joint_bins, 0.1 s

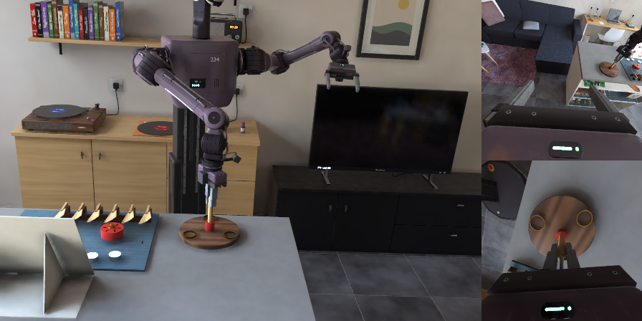R joints 99 8 -129 62 -59 24 -136, 593 -104 122, -1 0 -100, 97 23 -1, 16. L joints 105 139 -72 109 -76 41 -122, 274 552 420, 79 -30 -53, -32 -95 5, 110. Torso joints 893. Base. Camera 2029 -567 855, -87 34 -36, 34 94 5

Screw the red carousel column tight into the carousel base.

128 128 128 128 128 128 128 0 128 128 128 128 128 128 128 255 128 128 128 128
